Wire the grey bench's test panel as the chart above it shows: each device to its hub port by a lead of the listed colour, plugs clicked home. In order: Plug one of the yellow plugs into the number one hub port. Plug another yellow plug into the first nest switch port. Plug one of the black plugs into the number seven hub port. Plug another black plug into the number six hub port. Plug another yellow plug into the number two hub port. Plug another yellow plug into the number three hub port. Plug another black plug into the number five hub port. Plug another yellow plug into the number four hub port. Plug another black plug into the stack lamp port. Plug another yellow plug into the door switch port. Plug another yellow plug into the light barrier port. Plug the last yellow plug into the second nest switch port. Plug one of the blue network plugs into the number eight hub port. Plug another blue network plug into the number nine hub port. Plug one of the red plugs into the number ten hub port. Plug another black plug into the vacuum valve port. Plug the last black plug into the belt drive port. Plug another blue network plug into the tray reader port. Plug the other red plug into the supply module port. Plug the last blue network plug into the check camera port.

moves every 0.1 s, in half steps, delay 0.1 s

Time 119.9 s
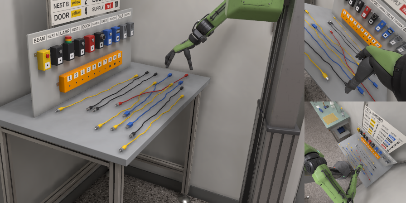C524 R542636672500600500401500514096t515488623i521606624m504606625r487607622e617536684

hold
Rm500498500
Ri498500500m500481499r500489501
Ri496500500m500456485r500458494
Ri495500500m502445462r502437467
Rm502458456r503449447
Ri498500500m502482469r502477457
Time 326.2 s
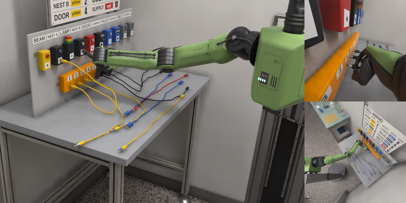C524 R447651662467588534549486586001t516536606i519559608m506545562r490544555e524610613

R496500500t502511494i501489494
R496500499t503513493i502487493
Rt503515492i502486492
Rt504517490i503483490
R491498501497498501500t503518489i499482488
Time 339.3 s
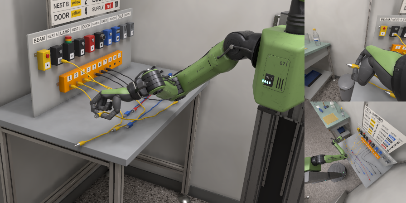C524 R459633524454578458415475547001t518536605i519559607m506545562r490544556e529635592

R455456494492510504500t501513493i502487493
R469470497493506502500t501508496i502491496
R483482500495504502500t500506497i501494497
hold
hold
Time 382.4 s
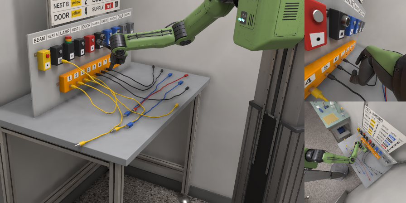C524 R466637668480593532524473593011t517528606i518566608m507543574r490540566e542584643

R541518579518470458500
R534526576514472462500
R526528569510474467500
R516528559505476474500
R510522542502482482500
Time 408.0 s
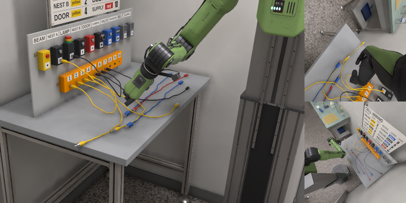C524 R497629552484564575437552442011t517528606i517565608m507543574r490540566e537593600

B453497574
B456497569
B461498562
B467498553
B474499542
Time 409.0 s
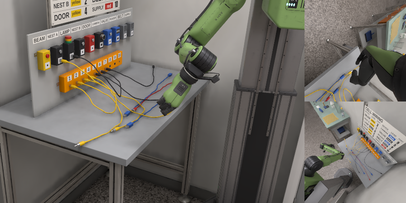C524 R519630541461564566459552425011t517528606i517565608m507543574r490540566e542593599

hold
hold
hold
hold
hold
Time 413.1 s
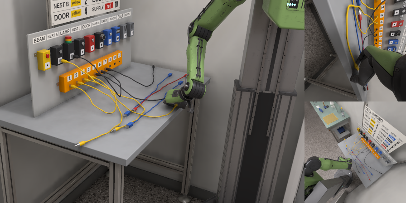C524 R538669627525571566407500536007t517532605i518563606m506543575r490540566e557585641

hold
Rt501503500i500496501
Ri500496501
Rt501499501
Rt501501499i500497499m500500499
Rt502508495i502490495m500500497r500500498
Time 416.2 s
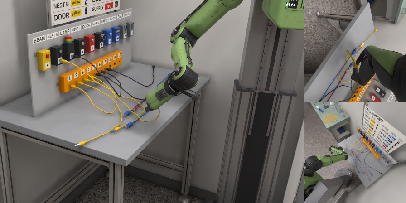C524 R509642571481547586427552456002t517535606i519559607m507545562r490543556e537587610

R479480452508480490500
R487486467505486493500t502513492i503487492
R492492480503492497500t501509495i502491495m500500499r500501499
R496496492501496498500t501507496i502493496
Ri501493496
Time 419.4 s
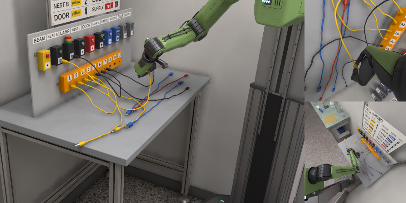C524 R508638660538544582420560505003t517535606i518559607m507545563r490543556e560588669

Rt500507497i502492495 B500500448
B500500458
R499498497 B500500468
B500500480
R499498497500498500500 B500500491
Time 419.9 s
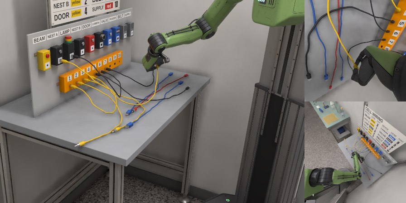C524 R517638677549544575421560516003t516535606i519559607m507545563r490543556e570588679

hold
hold
hold
R492496499499496497500 B500500500
R482494496500490494500
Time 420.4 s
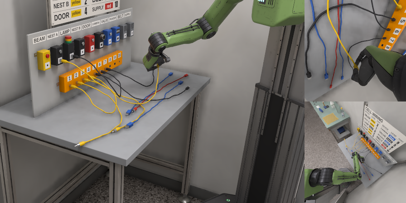C524 R517638677548544576422560514003t516535606i519559607m507545563r490543556e570588679

R469488493499484491500
R459486491499478487500
R445480488498470482500
R437476487499466480500t501508497i501491495
R429472484499460480500t501510496i501490494
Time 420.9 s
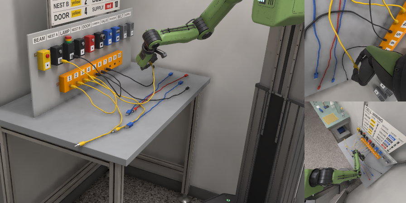C524 R505633675536540585429570497003t516535606i519559607m507545563r490543556e563588675

R423470482499456478500t501512494i502488492
R420468481499454478500t502514493i503486491
R418468478499454478500t502516492i503485490
R416470473499452480500t503517490i504483488
R413468466500450483500i503483488
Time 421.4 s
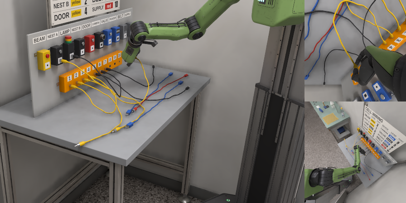C524 R483625671507536593450582472002t515535606i519559607m507545563r490543556e552586666

R409466458499448487500t504518490i503482488
R406466448497448490500
R409470445497452497500
R412474448498458499500
R425480466497470501500
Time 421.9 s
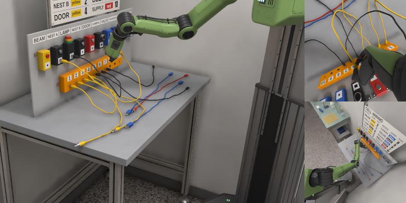C524 R455617658468539587474584453002t515535606i518559607m507545563r490543556e541583654

R436488483497480501500
R456494499499490502500
R474498507
R489500507t503516491i504483489
Rt503512494i503487492m500500499r500501499
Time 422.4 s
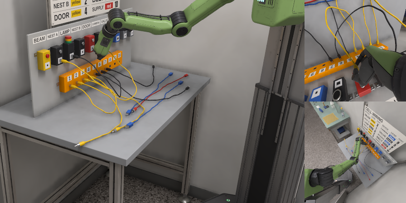C524 R447616658463539584476584451003t515535606i518559607m507545563r490543556e536579650

Rt502508497i502491495
hold
R500500500
Rm500500501r500499501
hold
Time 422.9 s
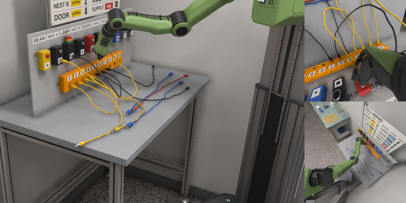C524 R447616658463539584476583450003t516535607i519559608m507545562r490544555e536580650

hold
R500498500498502499500
R498498499498506499500
R496500500496506499500
R495500502496506499500
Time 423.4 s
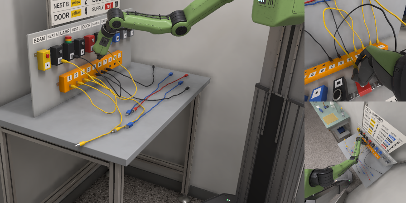C524 R446616658466541585475583450003t516535607i519559608m507545563r490543556e535579649

R493500502
R493500502
R492500504
R492498504
R492498504
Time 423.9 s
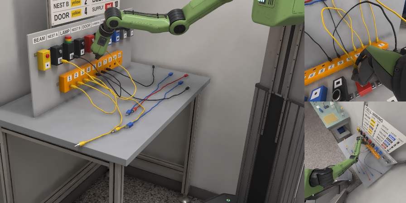C524 R445616659467542585474582450003t516535607i519559608m507545563r490543556e533577648

R493500502
R495500502
Rt502510495i502489493
Rt502512494i502488492
Rt502514493i502486491
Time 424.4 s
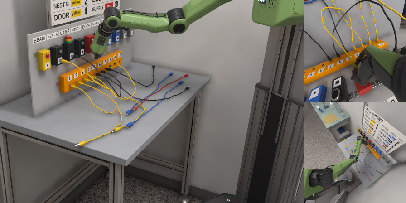C524 R444616659467542585475582449003t517534606i520559607m507545563r490543556e532576648

Rt502517491i502484490
R497498503t502519489i503483488
R493496506
R490496509
R488496508
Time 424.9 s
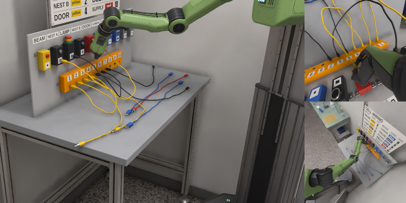C524 R444616660467542585475583450003t516535606i519559607m507545563r490543556e532576647

R486496510
R485496512
R485496512
R483498513
R484498513
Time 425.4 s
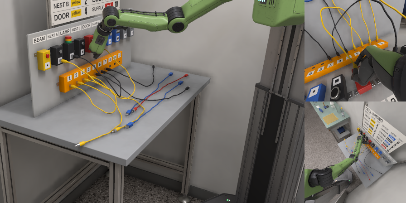C524 R442616660467542585475583449003t517535606i519559606m507545563r490543556e531575647

Rt503519489i503483491
R488498510499502502500
R489500507
R492500505
hold
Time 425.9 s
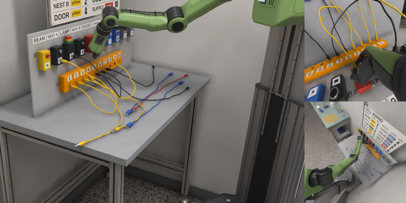C524 R442616660467542585474582449002t519535606i518560608m507545563r490543556e531575647

Ri504482488
hold
hold
R496498505500502500500
R498498506499504497500
R497498508499504497500
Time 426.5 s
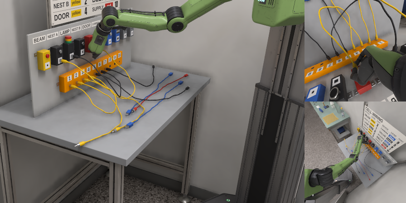C524 R442616660468543585474582449002t519535606i518560608m507545563r490543556e530574646

R495498509t500518490
R492498510
R489496513
R486498514
R486496514
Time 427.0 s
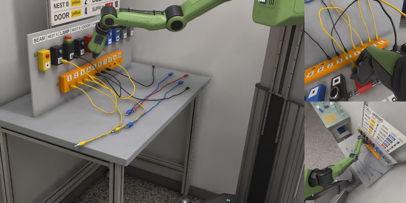C524 R441616661469543585475582449002t519535606i519560608m507545563r490543556e529573646

R486496514
hold
R490498511
R491500507
R493500506
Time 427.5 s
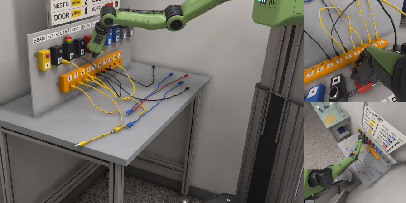C524 R441616661469543585475582449002t519535606i519560607m507545563r490543556e529573646

R493500506500502500500
hold
hold
Rt499512493i502486492
Rt500504498i501496498
Rt500499500i500501500
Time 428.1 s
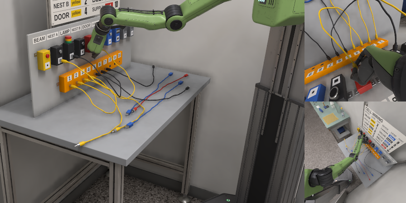C524 R441616661470544585475582449002t519535606i518560607m507545563r490543556e529573645

Rt500498501i500502500
R496500505500500500500
hold
R501498496t500499499
R507494488
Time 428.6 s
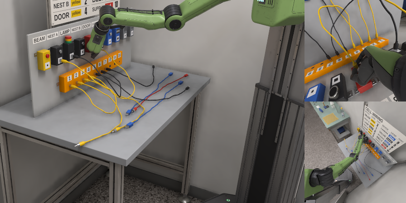C524 R440616661470544585475582449005t518533606i518562607m507545563r490543556e529572646

R515488476
R526486465497504501500
R533482457494508504500t500499501m500499505r500498505
R542486460490520511500m500498507r500499505
R550490467485532518500t499496501i499503500m500498507r500499505
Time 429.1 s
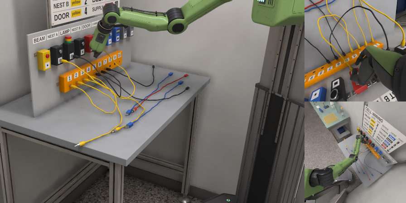C524 R447612653473546585468579447006t518532606i518562607m507544567r490541560e533577646

R553494477481540523500m500500506r500499505
R553494483480542527500t499497500m500500505r500499505
R550496486480544527500i500501500r500499504
R549498488477544528500t500499500
R546498491477542528500
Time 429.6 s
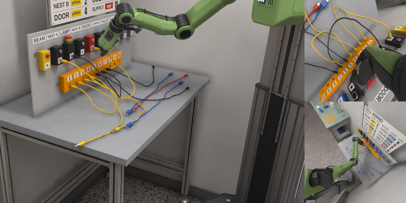C524 R461612647492558581433558453010t517529606i518565608m507543574r490540566e541584653

R544500495477542528500
R540500500477542528500
R539502504477542528500
R537504505476542525500
R533504508476540525500
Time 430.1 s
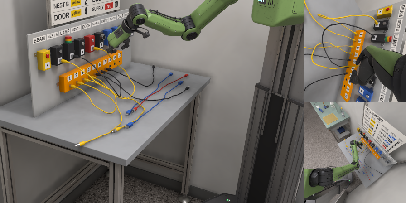C524 R473613647505574567407527476011t518528606i518565608m507543574r490540566e549586662

R531506509478538526500
R531506514477538528500
R530508517478538526500
R529510519478536526500
R527510519478536526500
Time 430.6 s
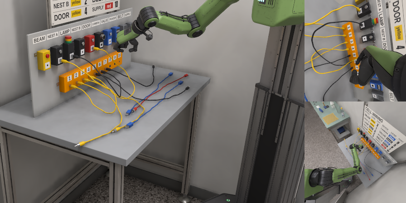C524 R481615650504587549400501506011t518528606i518565608m507543574r490540566e556584674

R527510520478536526500
R527510520478534524500
R528510521478532524500
R528508523478532524500
R528510523478532524500
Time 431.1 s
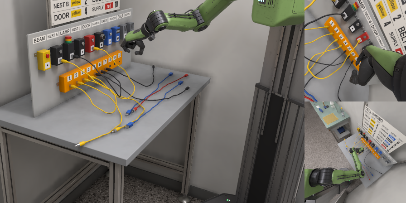C524 R487618655497594533407485533011t518528606i518565608m507543574r490540566e562579686

R526510522477530521500
R527508520477530521500
R528508521476530523500
R528508521477528521500
R528508523477528521500
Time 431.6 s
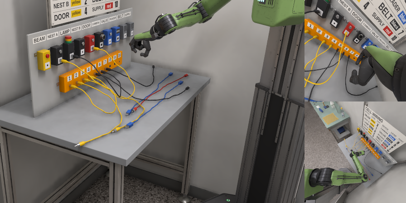C524 R493620660483597516423477559011t518528606i518565608m507543574r490540566e567570696

R528508521477528521500
R528508521475528521500
R527508519476526519500
R529508519476526519500
R529508519476526519500
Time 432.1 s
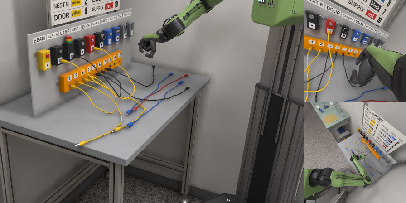C524 R501622665466594500446480582011t518528606i518565608m507543574r490540566e569560703

R528506517477524517500
R526506516480522514500
R521506512483520511500
R517506511486516510500
R512504507489512507500
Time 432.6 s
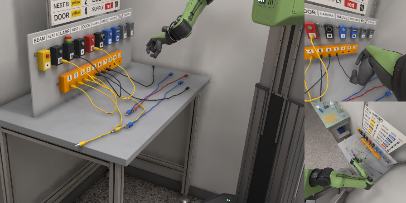C524 R506623668455589492462489592011t518528606i518565608m507543574r490540566e568552706

R509502503492508504500
hold
R502500501
R500500500500500500500
hold
B500500501
B500500508
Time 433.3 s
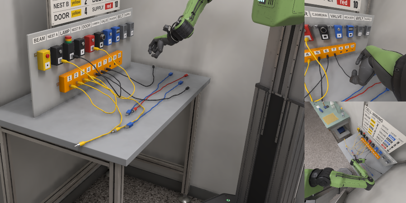C524 R507623669453588491465491593011t518528606i518565608m507543574r490540566e568551707

B500500522
B500500538
B500500552
R498500495 B500500562
B500500571
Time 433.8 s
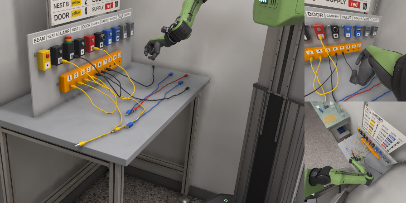C524 R499624650455588485453491588011t518528606i518565608m507543574r490540566e555551696

R501500498500498500500 B500500576
B500500577
R501498498 B500500575
B500500570
B500500562
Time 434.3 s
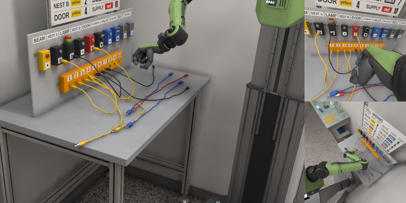C524 R492623612461588473430491571011t518528606i518565608m507543574r490540566e533551672

R502500501 B500500550
R501500503 B500500536
B500500521
R500500504 B503500509
R500500504500502500500 B513500504
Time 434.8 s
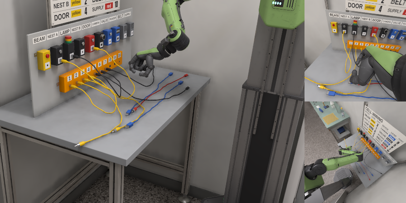C524 R492623596464588468423491563011t518528606i518565608m507543574r490540566e526550659

B529500504
B544500508
B552500510
B552501511
B545500510
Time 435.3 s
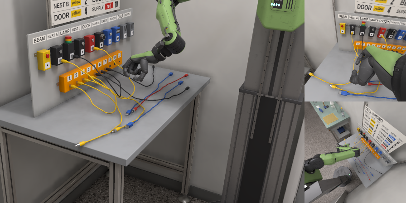C524 R484624576465588468422491562011t518528606i518565608m507543574r490540566e515551638

B531500506
B514500502
hold
hold
hold
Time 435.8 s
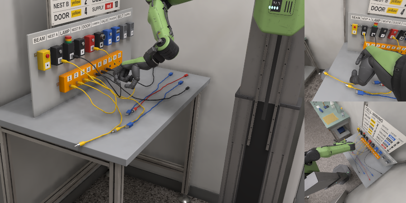C524 R480624564465588468421491560011t518528606i518565608m507543574r490540566e512551629

hold
hold
R501504498
R501510503e500512500
R501524503e498524499
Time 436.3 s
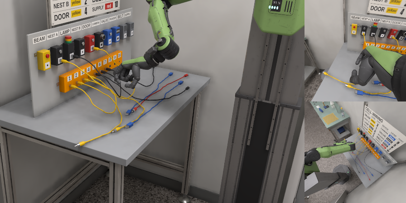C524 R480624564466588468421491560011t518528606i518565608m507543574r490540566e512552629

R500538500e498538499
R501550498e504550501
R501558498e509558503
R502556501e508558503
R502552501e504554501
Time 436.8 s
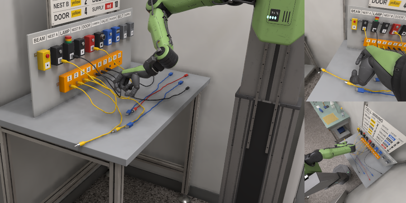C524 R480636564466588468421492560011t518528606i518565608m507543574r490540566e513564630

R503548499e500546500
R501550498e502550501
R501548498e500548500
R500548500e500548500
R502548501e500546500
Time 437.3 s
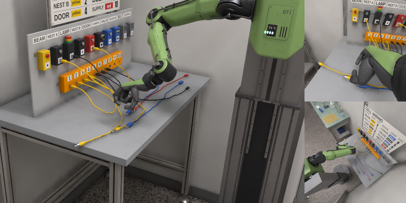C524 R480648564466588468421492560011t518528606i518565608m507543574r490540566e513577630

R503550499e502550501
R503548499e502548501
R503546499e500546500
R500540500e496540499
R500532500e492532497
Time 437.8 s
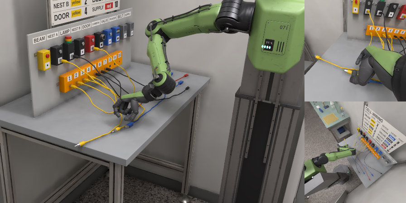C524 R480661564466588468421492560011t518528606i518565608m507543574r490540566e512589630

R500518500e494518498
hold
hold
R497506497498498499500t500501500
R492514493497498497500t500504499i500497499m500500499r500500499
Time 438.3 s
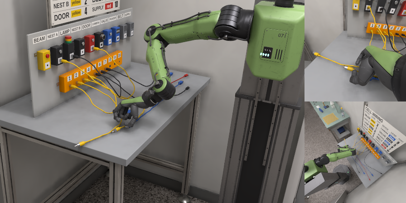C524 R480664564466588467420492560011t518528606i518565608m507543574r490540566e512591629

R487524489495498496500t500502500i500498500m500501500r500500501
R486528486493498495500t500504499i500496499m500500499r500500499
R489526490493498495500t500499500i500500501m500500501r500500501
R496522494495498496500
R499514497499498497500
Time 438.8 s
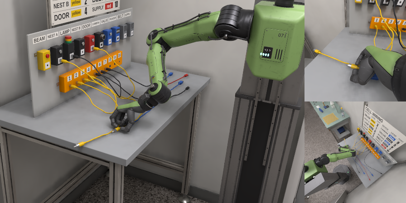C524 R477669562470588463419497559006t518531606i518562607m507543574r490540566e515596630

hold
Rt500504500i499501501
Rt500504501
Ri499502502
Rt499502501
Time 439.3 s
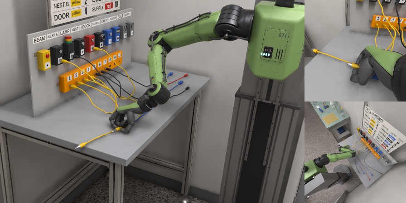C524 R478670561471588463419498558005t518534606i518565606m507543574r490540566e516597630

Rt499502501i499502502
Rt499499501
Rt500501498i500497500m500500499r500500498
Rt500508495i501491497m500500497r500500497
Rt501515491i502485494r500500497
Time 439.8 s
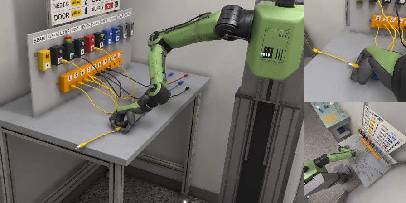C524 R477670561470588463419498559004t518535605i518564605m507543574r490540566e515597630

Rt501515492i502486494m500500497r500500497
Rm500500497r500500497
Ri503486495m500500497
Rt502514492m500500497r500500497
Rm500500497r500500497
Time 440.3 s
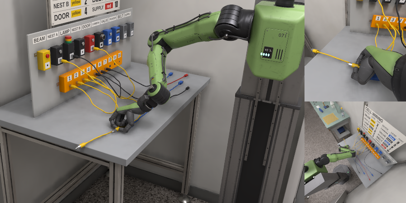C524 R477670562471588463419498559000t518538604i520562605m507543569r490540561e515597630

Rt502515491i500484493m500500497
Rm500500497r500501497
hold
R501504503m500501498r500501498
R499492502501502503500
